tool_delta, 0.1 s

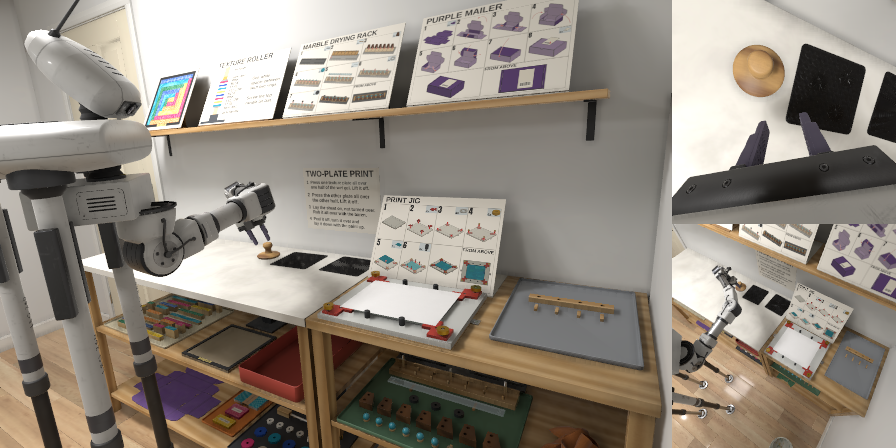R -331 424 1616, 30 92 24, 95 -29 -7, 44. Base. Camera 1326, -2 23 97, 100 7 0

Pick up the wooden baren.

R556494506531519509523 B500500500
